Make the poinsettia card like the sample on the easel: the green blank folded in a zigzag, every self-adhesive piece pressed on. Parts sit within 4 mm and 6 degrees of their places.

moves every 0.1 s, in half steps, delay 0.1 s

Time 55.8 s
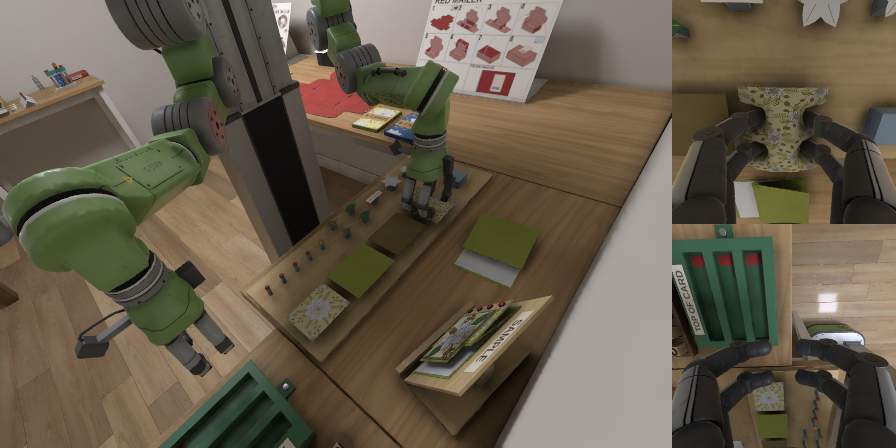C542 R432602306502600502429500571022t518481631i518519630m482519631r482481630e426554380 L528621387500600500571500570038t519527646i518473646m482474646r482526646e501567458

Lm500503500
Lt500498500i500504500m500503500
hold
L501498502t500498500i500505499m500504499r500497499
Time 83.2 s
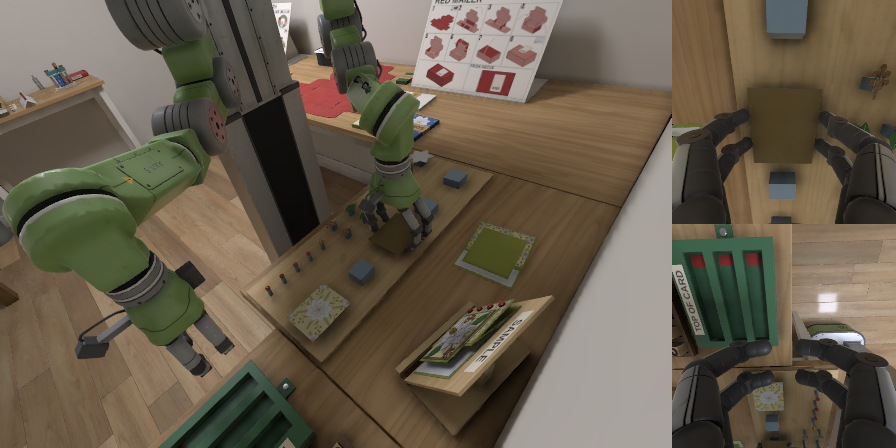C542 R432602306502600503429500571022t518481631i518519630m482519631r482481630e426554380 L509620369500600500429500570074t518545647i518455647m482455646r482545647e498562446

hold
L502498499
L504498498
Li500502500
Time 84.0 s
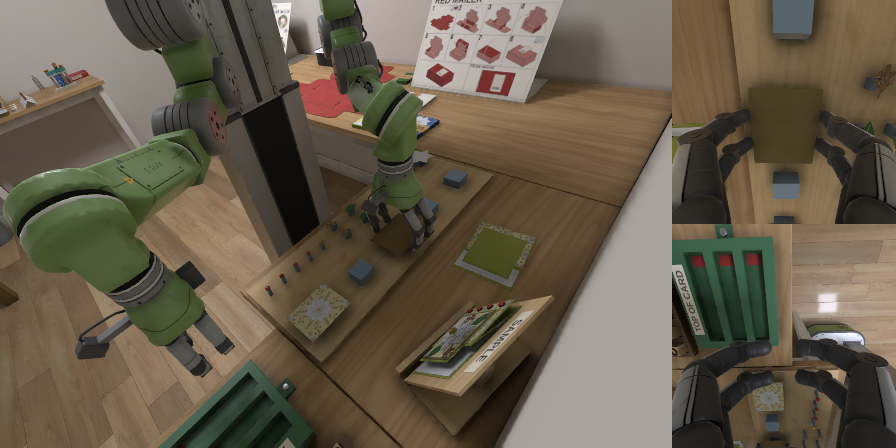C542 R433602306502600503429500571022t518481631i518519630m482519631r482481630e426554380 L510620368500600500429500570073t518545647i518456647m482456647r482545647e498562445

L499496503
L501492502m500502500r500497500
L503478501t500499500i500501500
L509466500m500501500
L537468493500498500500
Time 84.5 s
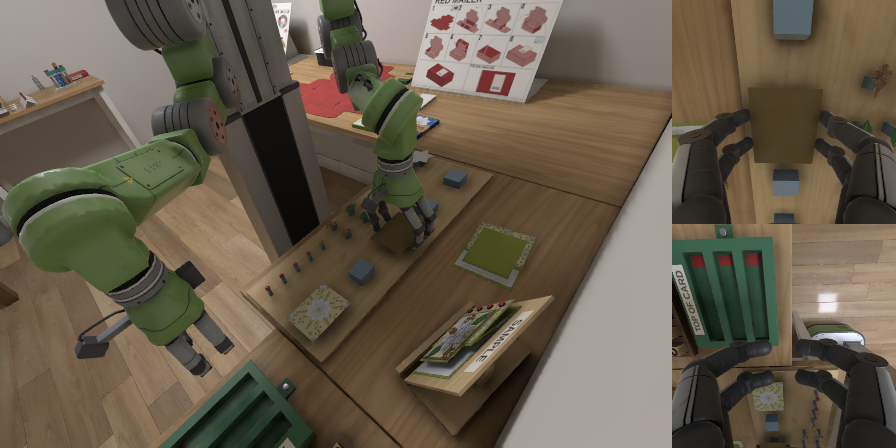C542 R432602306502600503429500571022t518481631i518519630m482519631r482481630e426554380 L510618368500600500429500570073t518545647i518456647m482456647r482545647e498561444

L569480485500496500500r500498500
L588490480500496500500i500501500
L596498478500494500500
L599500479499494498500
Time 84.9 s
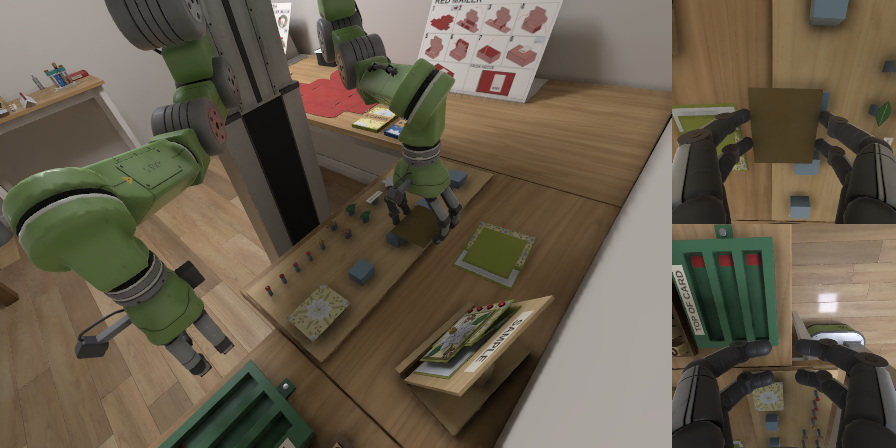C542 R432602306503600502429500571022t518481631i518519630m482519631r482481630e426554380 L522613365500600500427499569074t518545647i518455647m482455647r482545647e503558439

L597500480499496498500
L595498479497496499500
L590498479497496499500
L571500484499496498500
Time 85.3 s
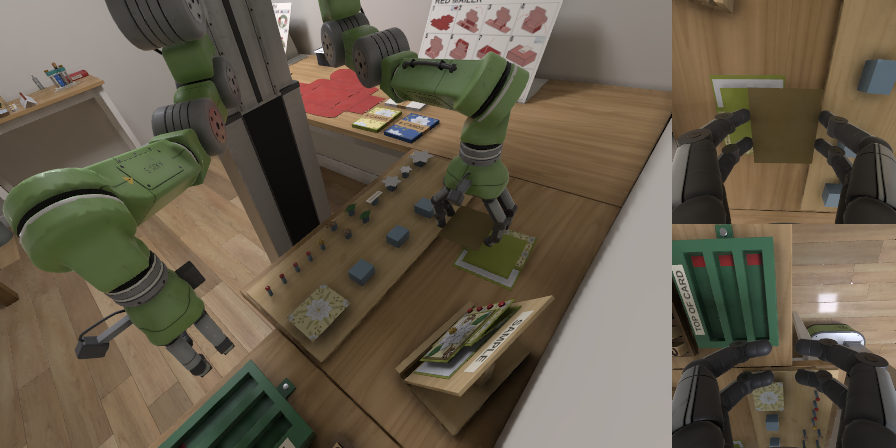C542 R432602306502600502429500571022t518481631i518519630m482519631r482481630e426554380 L543614360499600501425499566074t518545647i518455647m482455647r482545647e513555430

L546500490
L523500497
hold
hold
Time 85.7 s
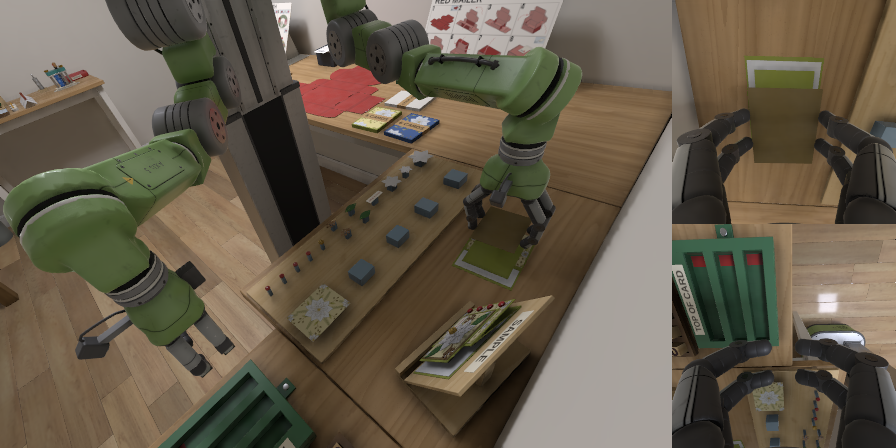C542 R433602306502600503429500570022t518481631i518519630m482519631r482481630e425554380 L555614357499600501424499565074t518545647i518455647m482455647r482545647e520552426

hold
hold
hold
L500498500
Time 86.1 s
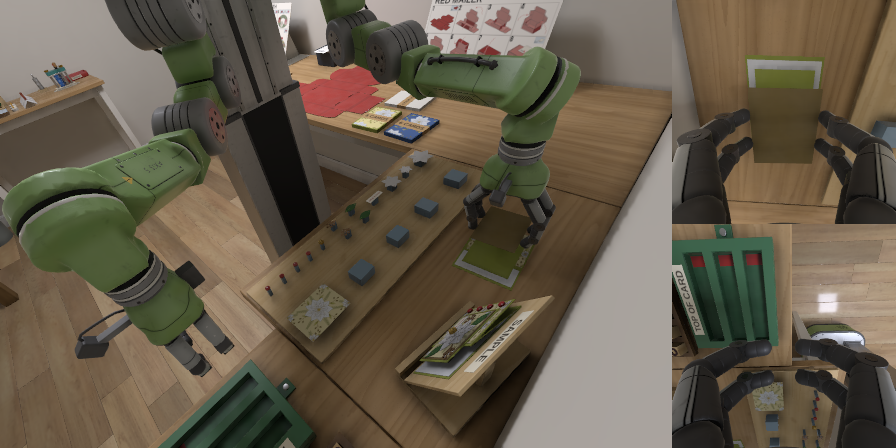C542 R432602306502600503429500571022t518481631i518519630m482519631r482481630e425554380 L555614357500600500424500565074t518545647i518455647m482455647r482545647e520552426

L500498500
hold
L499500503
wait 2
L494514496
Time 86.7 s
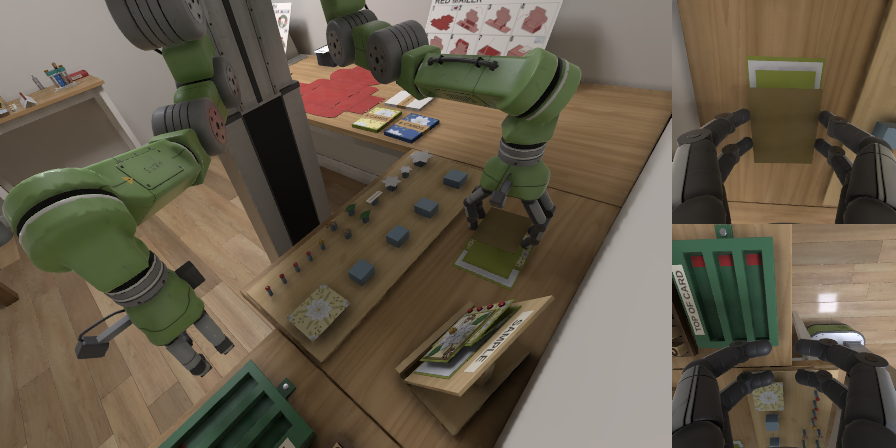C542 R432602306502600503429500571022t518481631i518519630m482519631r482481630e426554380 L555614357500600500424500565074t518545647i518455647m482455647r482545647e520552425

L488528490
L488532490
L492532493
L496528497e498518496
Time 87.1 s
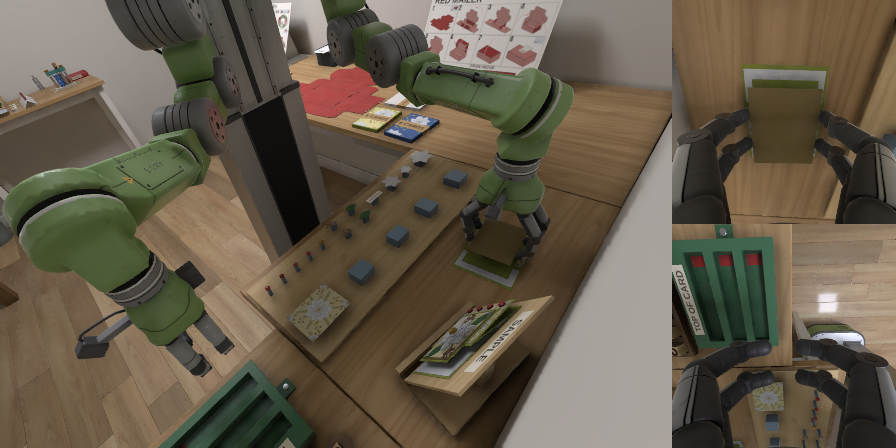C542 R432602306502600503429500571022t518481631i518519630m482519631r482481630e426554380 L553620354500600501424499565074t518545647i518455647m482455647r482545647e519554424

L498520501i500501500m500501500
L499510503t500499500r500499500
L499502503t500501500i500499500m500499500r500501500
Lt500502500i500498500r500502500
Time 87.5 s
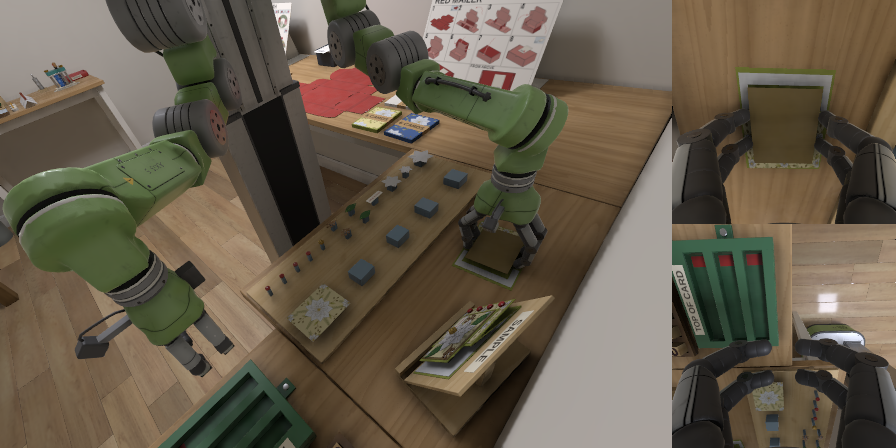C542 R432602306502600502429500571022t518481631i518519630m482519631r482481630e426555380 L552624354500600500424500565074t518545647i518455647m482455647r482545647e519556423

Lt500503500i500497500m500498500r500503500
Lm500497500
hold
hold
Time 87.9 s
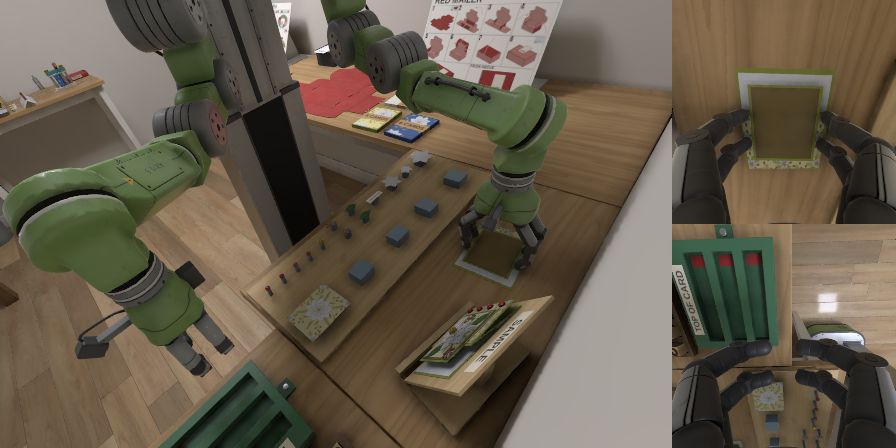C542 R432602306502600503429500571022t518481631i518519630m482519631r482481630e426555380 L552624354500600500424500565079t518548647i518452647m482453647r482548647e519557424

Li500499500
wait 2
L499492503
L499486503t500497500i500502500m500503500r500497500
L499488503t500492500i500508500m500509500r500492500
Lt500488500i500511500m500512500r500488500
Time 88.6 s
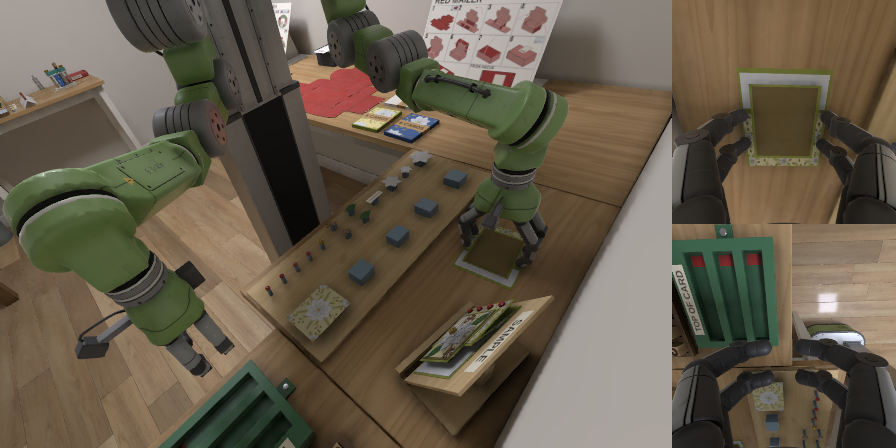C542 R432602306502600503429500571022t518481631i518519630m482519631r482481630e426555380 L552622354500600500424500565078t518547647i518452647m482453647r482547647e519556424

Lt500490500i500512500m500512500r500488500
L501498502t500500499i500502500m500502500r500498500
Lt500499500i500503500m500503500r500497500
Lt500498500i500502500m500502500r500498500
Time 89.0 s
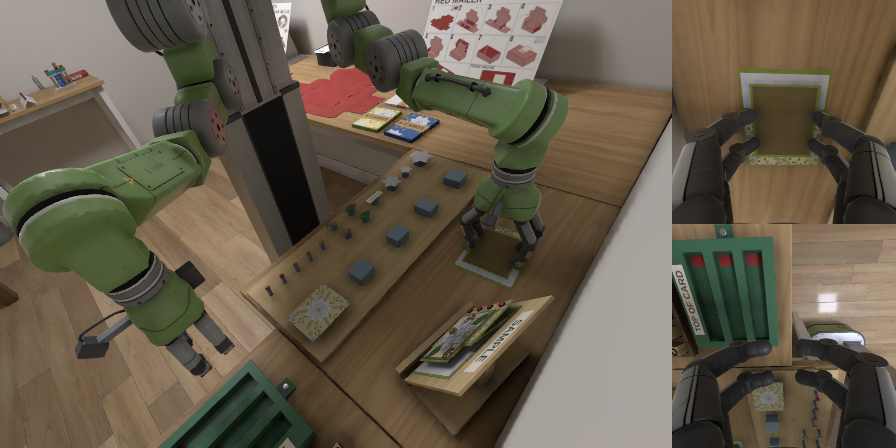C542 R432602306502600503429500571022t518481631i518519630m482519631r482481630e426555380 L552622354500600500424500565060t518538646i518462647m482463647r482537647e519556424

Lt500498500
Lt500499500i500503500m500503500r500497500
Lt500498500
Li500503500m500502500r500498500
Lm500502500r500498500
hold
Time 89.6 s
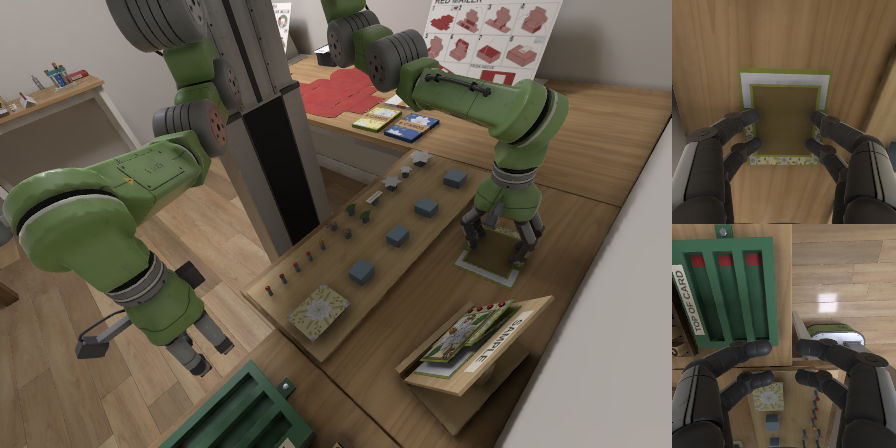C542 R432602306502600503429500571022t518481631i518519630m482519631r482481630e426555380 L552622354500600500424500565052t518535647i518466647m482467647r482534647e519556424

Lt500498500m500501500r500499500
Lm500499500
Lt500499500m500499500
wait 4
L499500503
hold
L499500503
L501508502
L501516502
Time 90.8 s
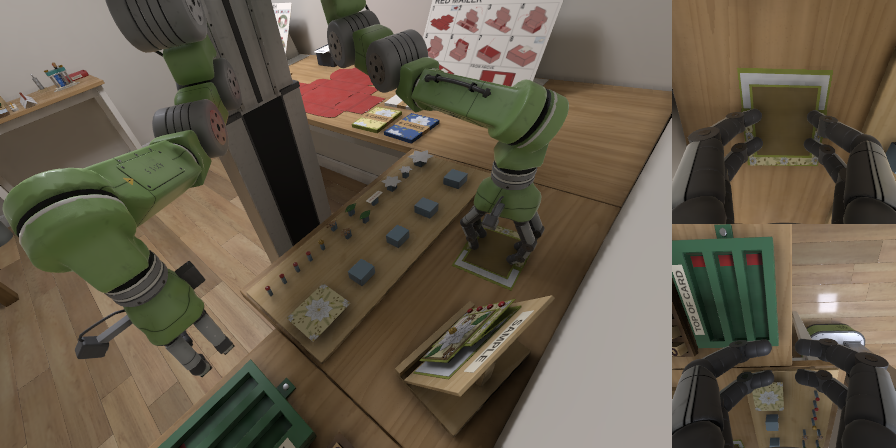C542 R432602306502600503429500571022t518481631i518519630m482519631r482481630e426555380 L552622354500600500424500565050t518533647i518467647m482467647r482533647e519556424

L499520503
L500520504
L498520505500500500500i500499500
hold
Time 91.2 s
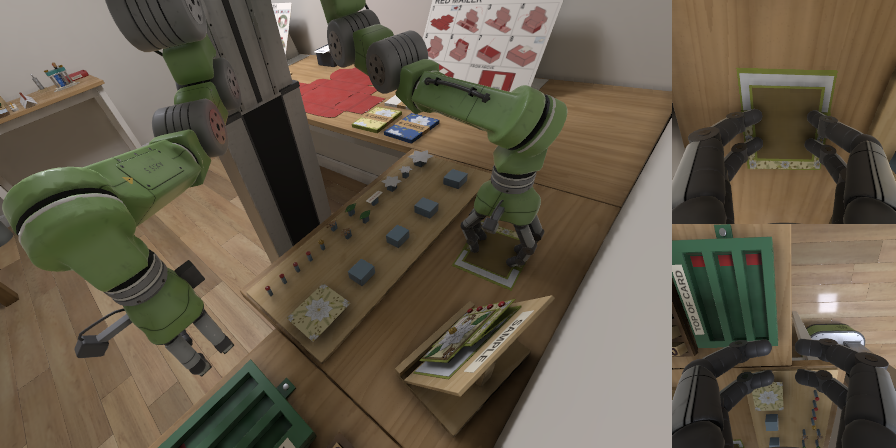C542 R432602307503600502429500571022t518481631i518519630m482519631r482481630e426555380 L552624354500600500424500565049t518533647i518468646m482467646r482534646e519556423

hold
hold
L498508505
L498496505t500503500i500495501m500496501r500502501
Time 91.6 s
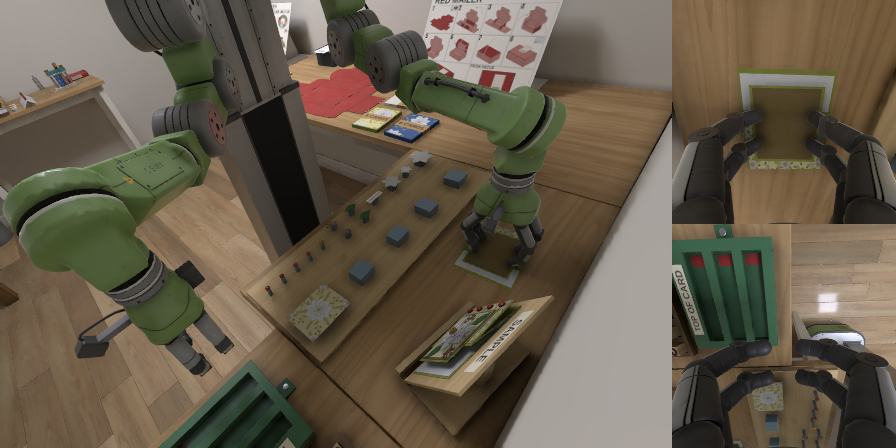C542 R432602306503600502429500570022t518481631i518519630m482519631r482481630e426555380 L553624354501600500424500564049t518533647i518468646m482467646r482534646e519556423

L495474503t500509500i500488500m500490500r500509501
L484454499t500514500i500483500m500483500r500517500
L447456489t500511500i500488500m500488500r500512500
L415472478498502501500i500495500m500494500
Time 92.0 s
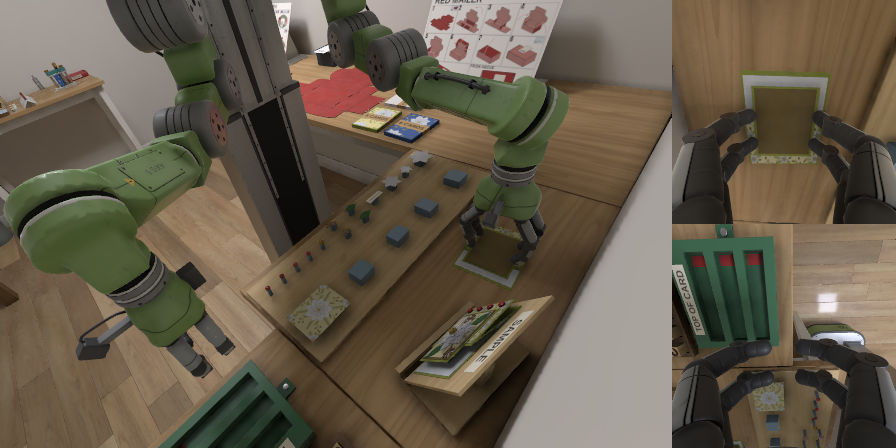C542 R433602306502600503429500571022t518481631i518519630m482519631r482481630e426555380 L551619353500600500424500565066t518541647i518458647m482459647r482540647e518555424

L399484473
L397488469500502500500
L395490470500504500500
Re501498497 L396490472e459496481
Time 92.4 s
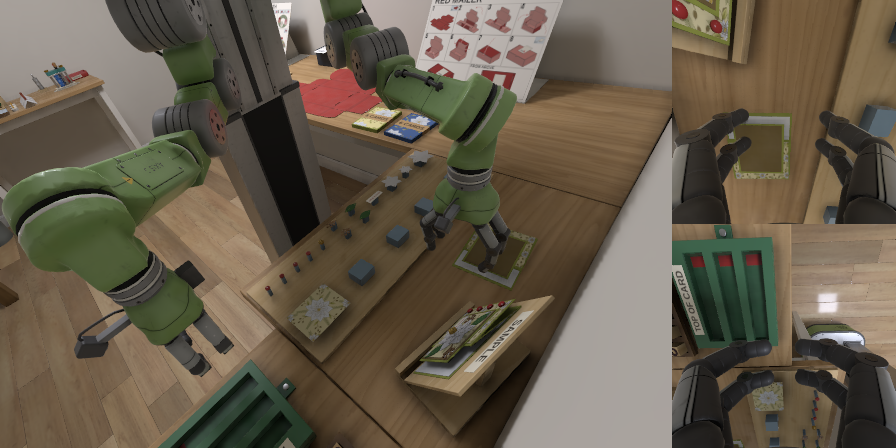C542 R432602306502600503429500571022t518481631i518519630m482519631r482481630e426555380 L531615347501600499424501566078t518547647i518453647m482453647r482547647e509553422

L398490471501502502500
L398490471501504502500
L396490472
L396488472498502501500
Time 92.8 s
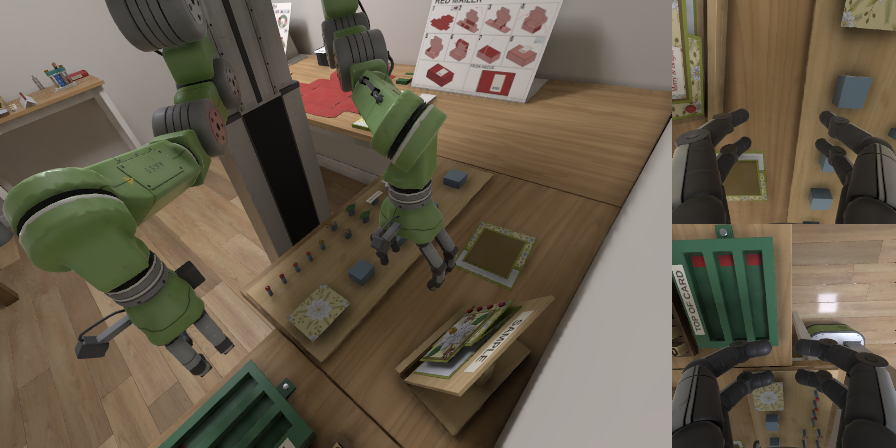C542 R432602306502600502429500570022t518481631i518519630m482519631r482481630e426555380 L509613340500600500426500567078t518547647i518453647m482453647r482547647e500550417

L395488470498504501500
Re501498497 L398488471e453486465
Re501496497 L400488470498502501500e453490465
L403490473498502501500e453478465
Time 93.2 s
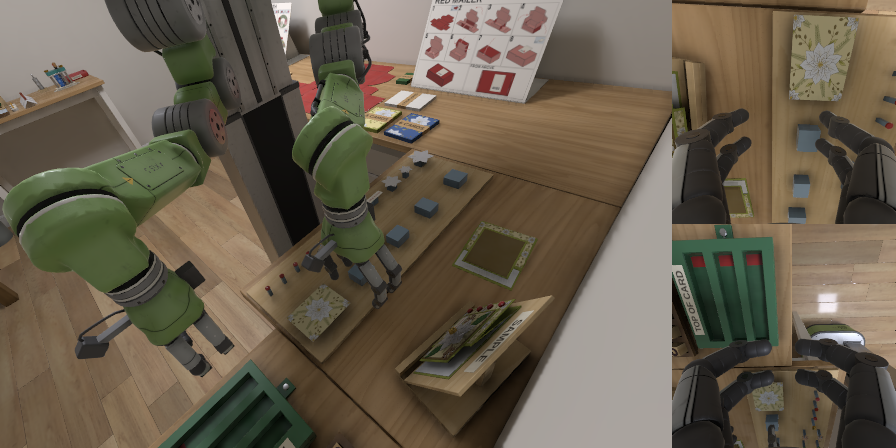C542 R432602306502600502429500571022t518481631i518519630m482519631r482481630e426554380 L486611334501600500428500569078t518547647i518453647m482453647r482547647e490546411

L423492481e462472470
L447492489498502501500e474478480
L475494495e487490488
Le498498496
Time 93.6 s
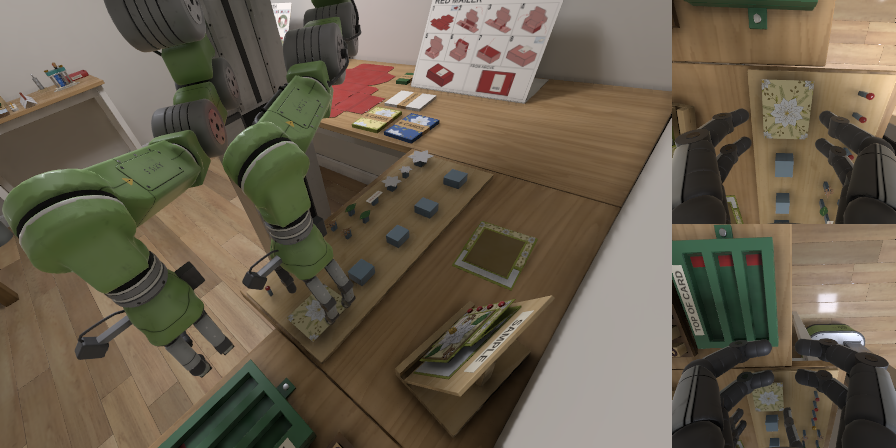C542 R432602306502600503429500571022t518481631i518519630m482519631r482481630e426555380 L469610328501600500428501570078t518547647i518453647m482453647r482547647e482541405

hold
hold
hold
L499498503
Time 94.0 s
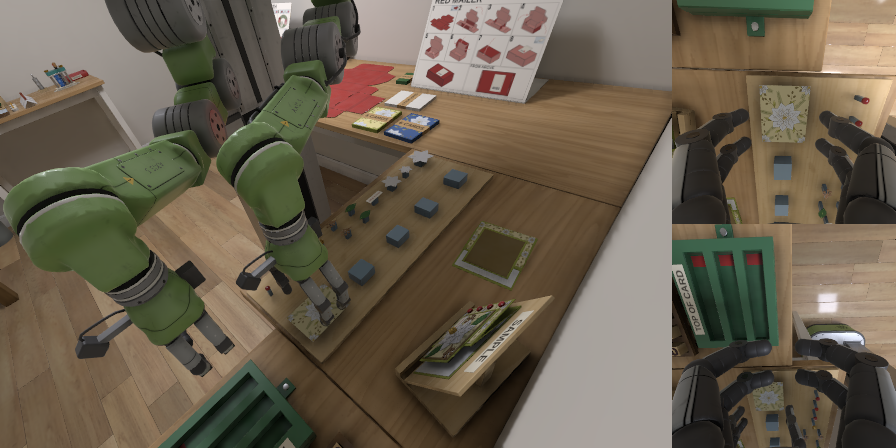C542 R433602306502600503429500571022t518481631i518519630m482519631r482481630e426555380 L468610328500600499429501570078t518547647i518453647m482453647r482547647e481541405

L499506503
L499518503
L502530504
L502536504
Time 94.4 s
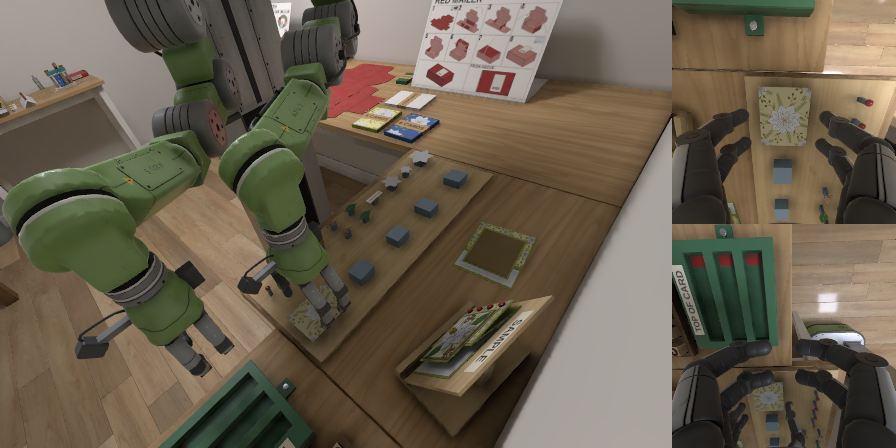C542 R432602306502600503429500571022t518481631i518519630m482519631r482481630e426555380 L468612328500600499429501570078t518547647i518453647m482453647r482547647e481542404

L502534504500500500500
L500526504
L499518503
hold
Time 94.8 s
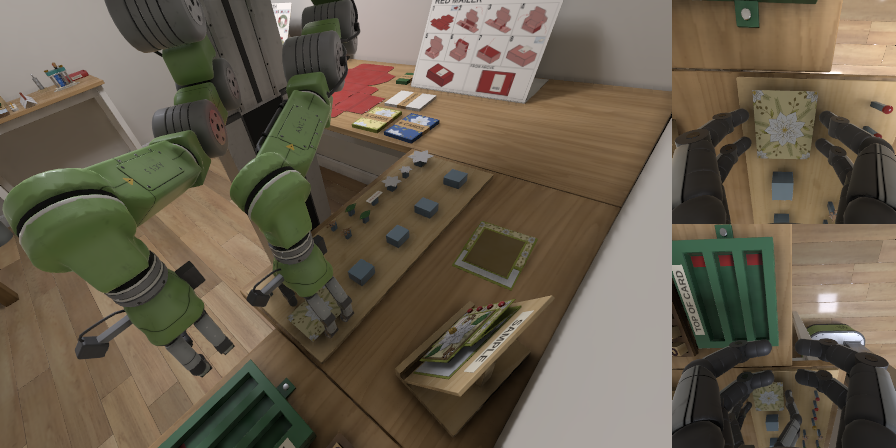C542 R432602306502600503429500571022t518481631i518519630m482519631r482481630e426555380 L468619328500600500429500570078t518547647i518453647m482453647r482547647e481544404

hold
L500500504
hold
hold
Lt500495500i500505500m500505500r500496500
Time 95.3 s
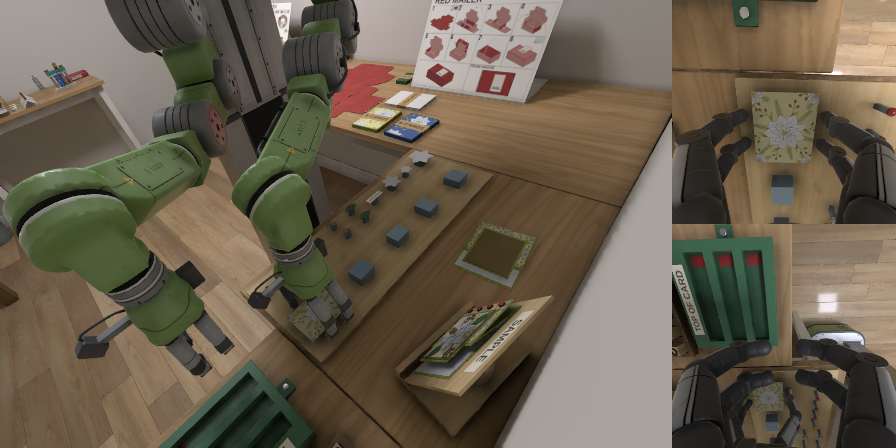C542 R432602306502600503429500571022t518481631i518519630m482519631r482481630e426555380 L468620328500600500429500570078t518547647i518453647m482453647r482547647e481545404

hold
Lt500495500i500505500r500496500
Lt500499500i500502500
Lt500498500i500502500m500502500r500498500
Li500503500m500502500r500498500
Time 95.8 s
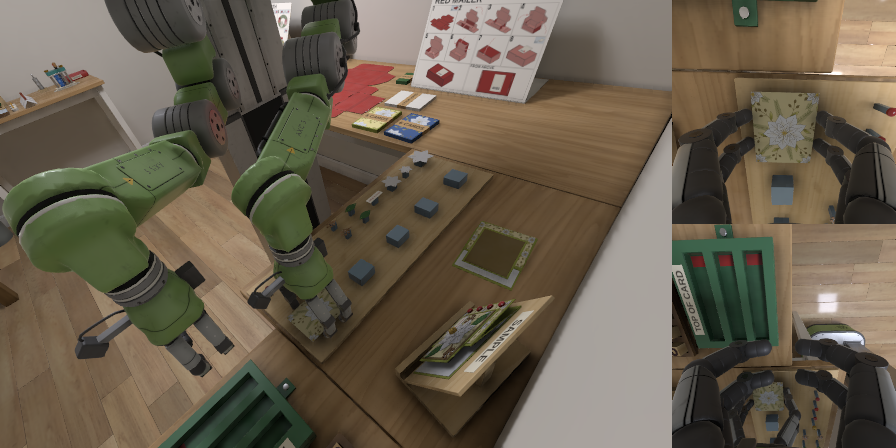C542 R432602306502600503429500571022t518481631i518519630m482519631r482481630e426555380 L468620328500600500429500570069t518542647i518457647m482457647r482543647e481545404

hold
Lt500498500m500502500r500498500
hold
hold
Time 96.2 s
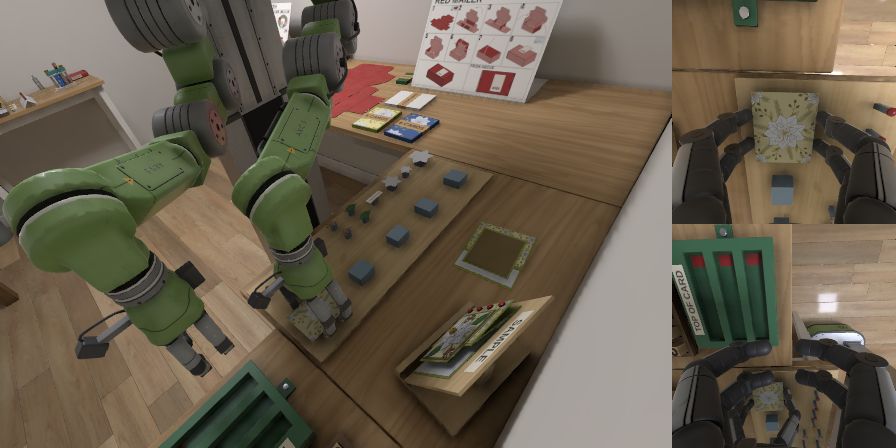C542 R432602306502600503429500571022t518481631i518519630m482519631r482481630e426555380 L468620328500600500429500570068t518542647i518458647m482458647r482542647e481545404

hold
hold
L501496506
hold
hold
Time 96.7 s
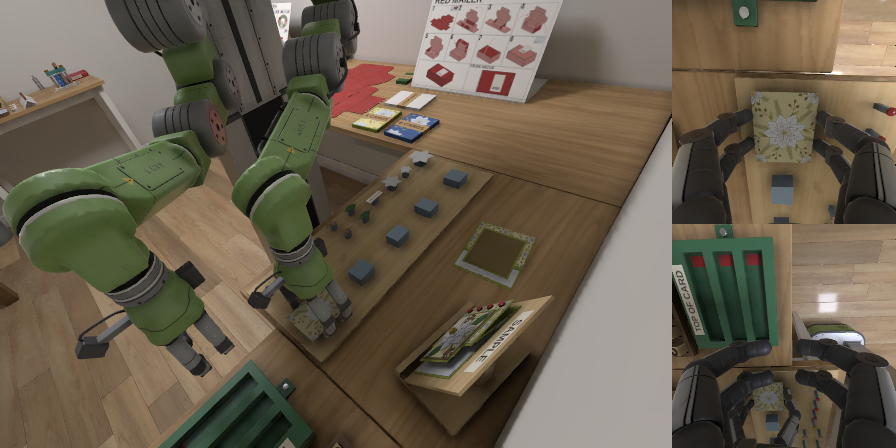C542 R432602306502600503429500571022t518481631i518519630m482519631r482481630e426555380 L468620328500600500429500570067t518542647i518458647m482458647r482542647e481545404

Lm500502500
hold
Lt500498500i500504500m500503500r500498500
L502498504t500497500m500504500r500497500
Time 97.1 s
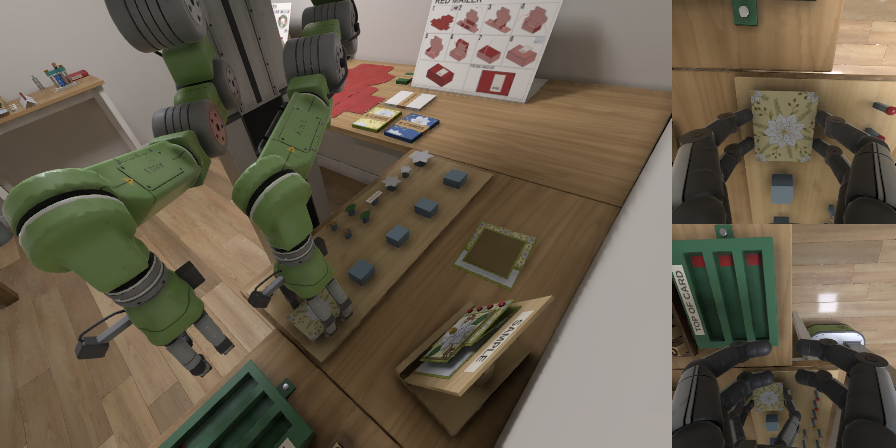C542 R432602306502600503429500571022t518481631i518519630m482519631r482481630e426555380 L468620328500600500429500570067t518542647i518458647m482458647r482542647e481545404

L503498501
hold
L503496501
L504498500i500502499m500502499r500498499
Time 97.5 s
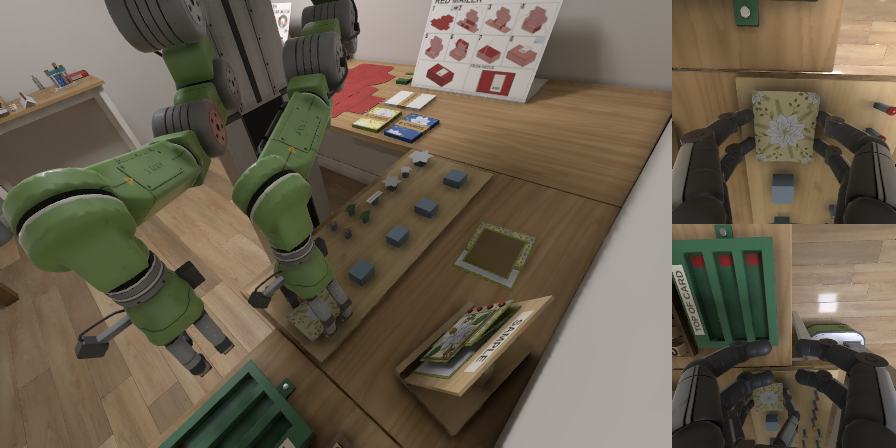C542 R432602306502600502429500571022t518481631i518519630m482519631r482481630e426555380 L468620328500600500429500570066t518542647i518459647m482459647r482542647e481545404

Lm500501499
L504498500500500500500
Lm500501500r500496500
L504498500
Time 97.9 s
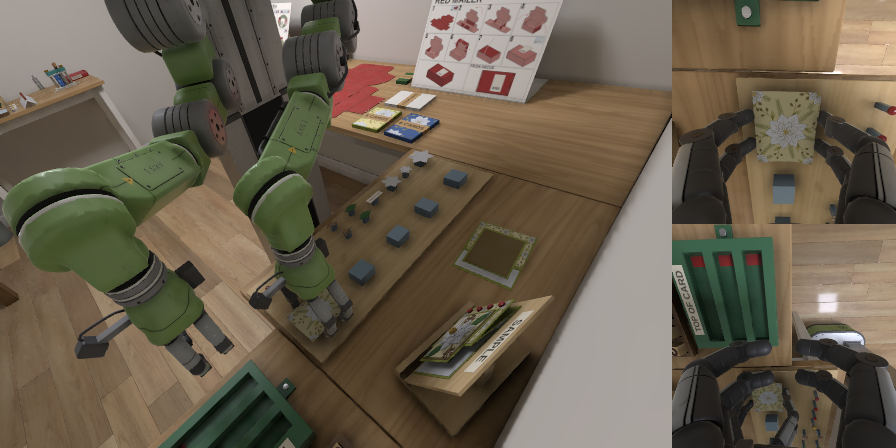C542 R432602306502600503429500571022t518481631i518519630m482519631r482481630e426555380 L469620327500600500429500570066t519542647i518460646m482460646r482543646e482544403

hold
hold
hold
L501498502500502500500
L501498502500504500500
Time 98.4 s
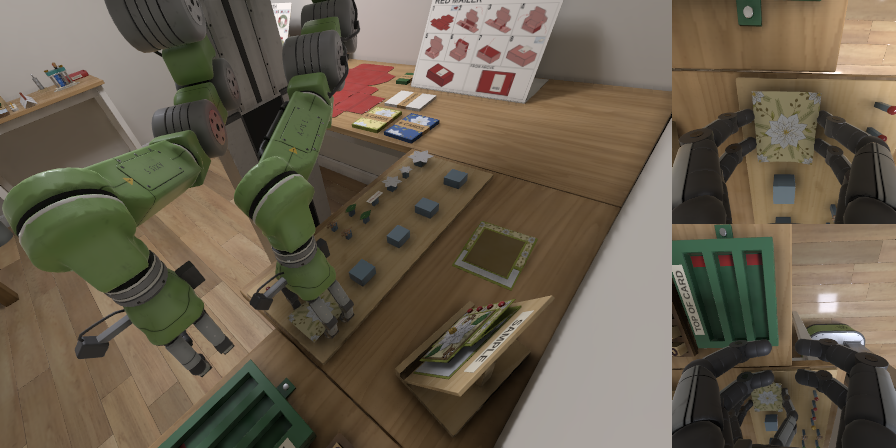C542 R432602306502600503429500571022t518481631i518519630m482519631r482481630e426555380 L469620327500600500429500570066t519542647i518460646m482460646r482542647e482544403

L501496502500504500500
L498496501500504500500
L498498501500504500500
L498498501500504500500
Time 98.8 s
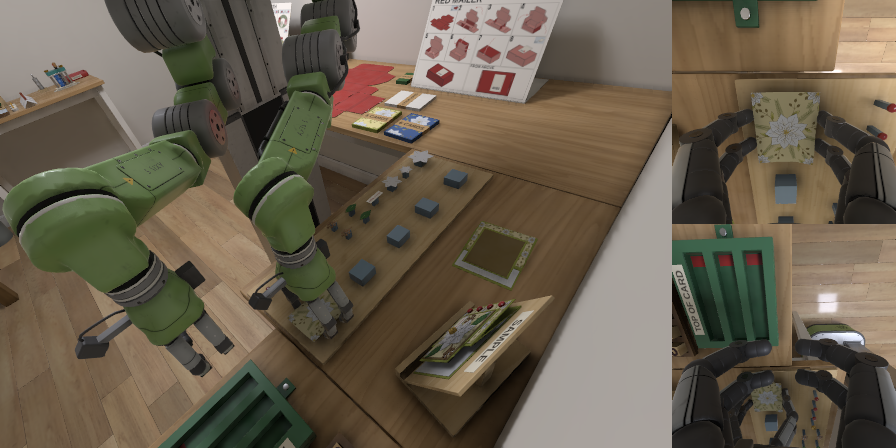C542 R432602306502600503429500571022t518481631i518519630m482519631r482481630e426555380 L469620327500600500431500572066t519542647i518460646m482460646r482542647e481543402

Lr500497500
L501496502497502499500t500498500r500498500
Lt500499500i500499501m500499500
Lr500499500
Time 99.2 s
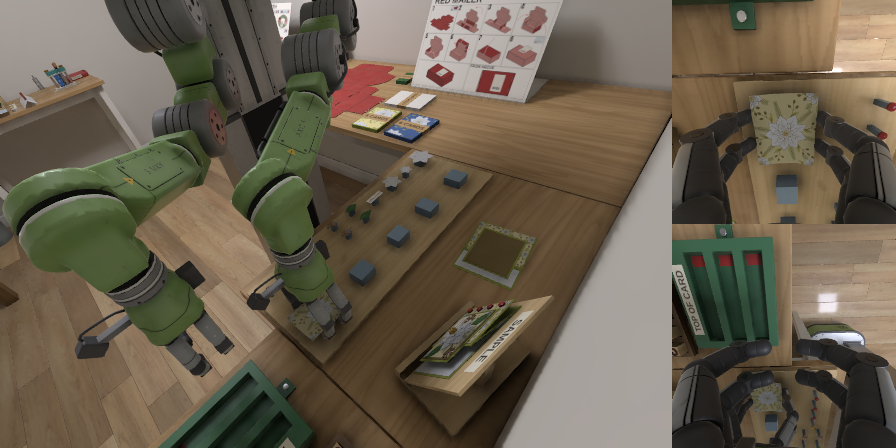C542 R432602306502600503429500571022t518481631i518519630m482519631r482481630e426555380 L469620327500600500433500574064t519541647i518461646m482460646r482543647e481544402

Lt500499500i500499500
L502498504500496500500i500501500m500501500
L502498508500492500500t500501500i500501499m500501500r500501500
L502498508500492500500t500501500i500499500m500499500
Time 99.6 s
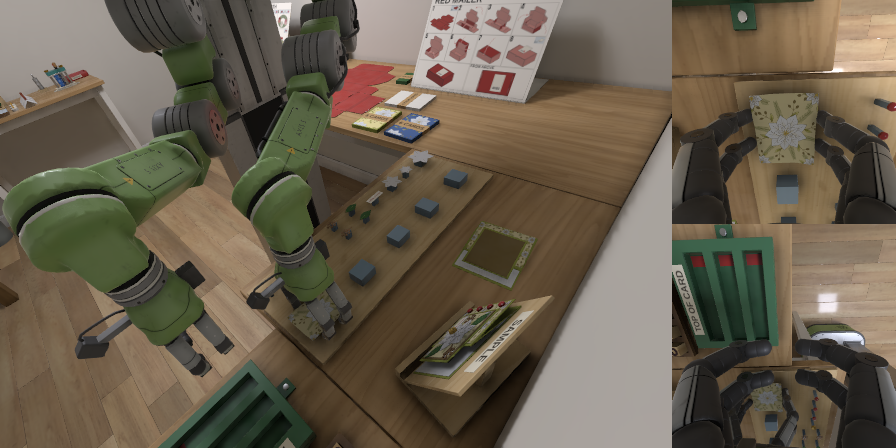C542 R432602306502600503429500571022t518481631i518519630m482519631r482481630e426555380 L469620327500600500432500573066t519542647i518460646m482459646r482543647e481544402

L501498506500494500500t500502500i500498500m500498500r500502500
L500498504497496499500t500503500i500497500m500497500r500503500
L498498505496498496500t500506500i500493500m500493500r500506500
L495500507491500491500t500506500i500491500m500492500r500506500
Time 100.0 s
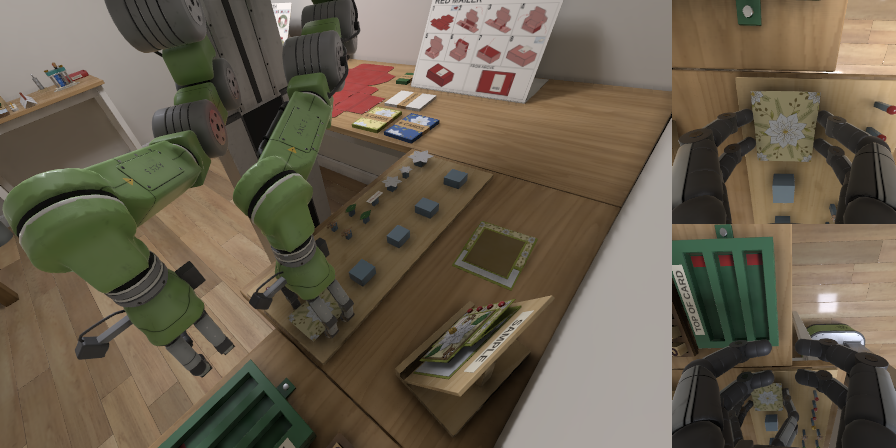C542 R433602306502600503429500571022t518481631i518519630m482519631r482481630e426555380 L469620327501600499429501570069t519544647i518458646m482458646r482545647e481545404

L493500508490500489500i500493500r500504500
L494504510490500489500
L497504508488500490500
L496506506490500489500
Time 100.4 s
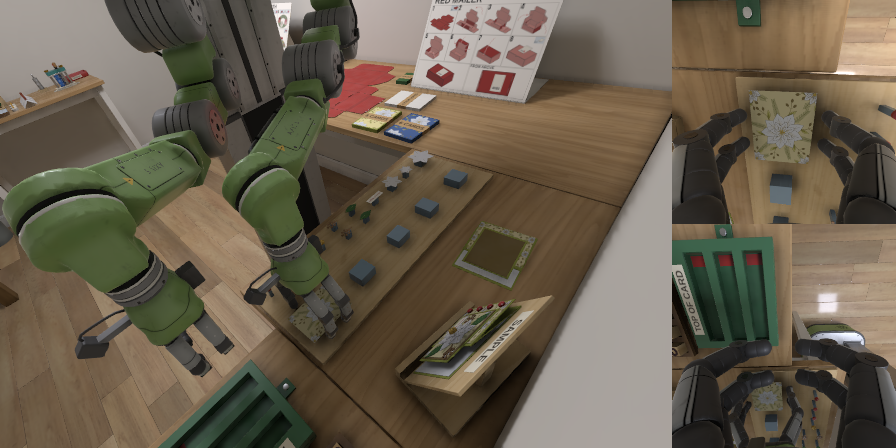C542 R432602306502600503429500571022t518481631i518519630m482519631r482481630e426555380 L468620328508599493429510570083t519550647i518450646m482451646r482550647e479549408

L498504505491500491500
L499504503492500493500
L500508504495500494500
L500510504496500496500
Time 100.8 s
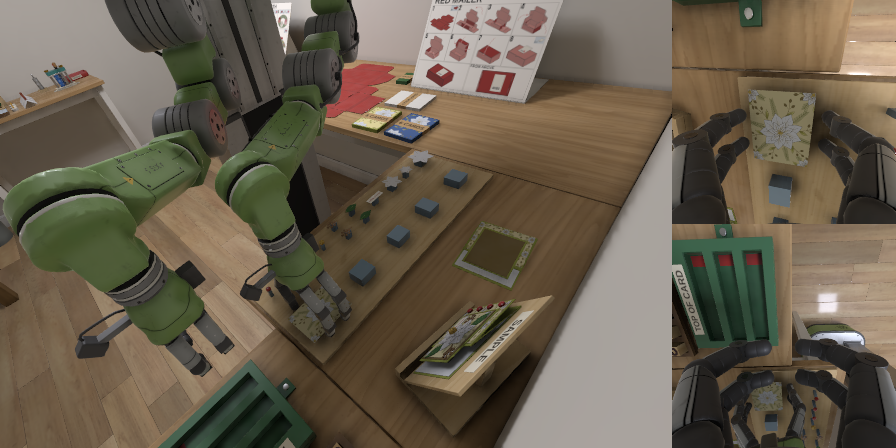C542 R432602306502600503429500571022t518481631i518519630m482519631r482481630e426555380 L468621329514598486430520569083t519550647i518450646m482450646r482551646e478553412

hold
Lt500501499
hold
hold
L501512502501500502500
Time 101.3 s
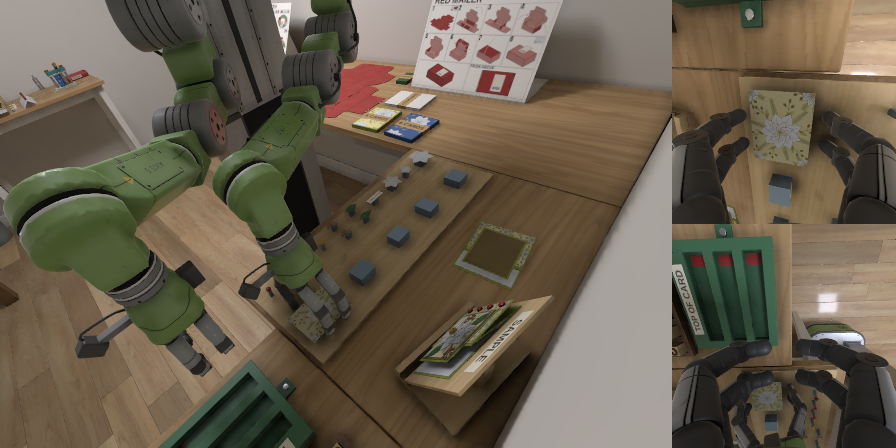C542 R432602306502600502429500571022t518481631i518519630m482519631r482481630e426555380 L468621329515598485430521569084t519550646i518450646m482450646r482551646e478553413

L501514502504500504500
L503514501504498504500
L503514501503498505500t500497500i500503500m500503500r500496501
L500512504t500496501i500505500m500505500r500494501
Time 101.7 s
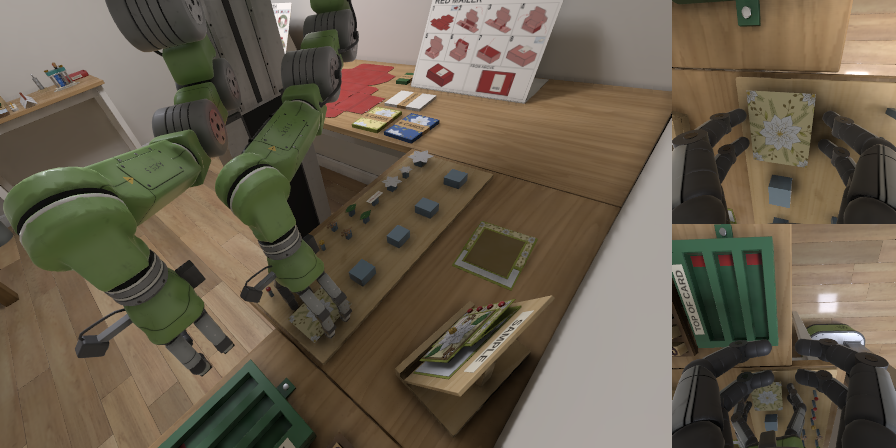C542 R432602306502600502429500571022t518481631i518519630m482519631r482481630e426555380 L468621329512599489430517569084t519551646i518450646m482450646r482550646e478551410

L498510505t500492501i500511500m500511500r500488501
L496510506t500489500i500516499m500516499r500481500
L496510506t500489499i500516499m500516499r500481499
Lt500490499i500511499
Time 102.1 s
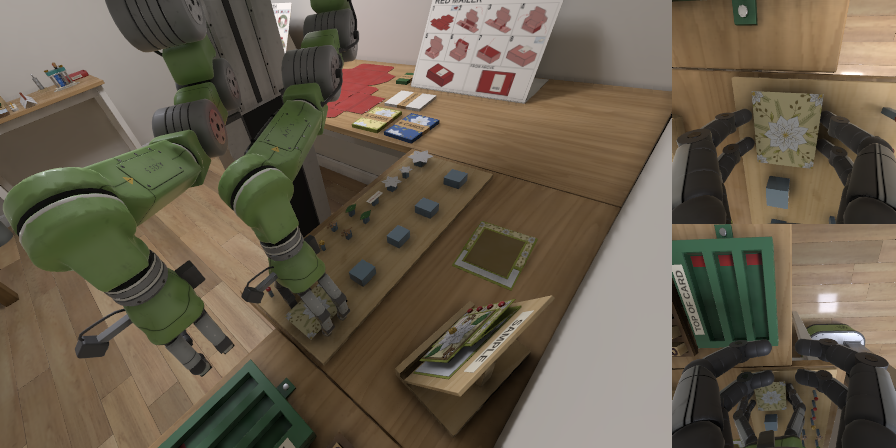C542 R432602306502600502429500571022t518481631i518519630m482519631r482481630e426555380 L467622329510599490429514569069t519544647i518459646m482459646r482546646e478551410

L504508503499500498500t500491499i500508499m500507499r500488499
Lt500496501i500497501m500497501r500503501
L504506503t500498501i500496501m500496501
hold
